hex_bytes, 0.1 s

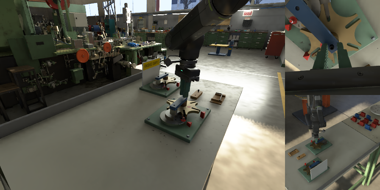R 181 273 580, 0 100 0, -30 0 95, 17. Base. Camera 376, 0 43 90, 100 1 0

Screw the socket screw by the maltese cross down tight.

7FF8017FB7FF7FD557D88800800800
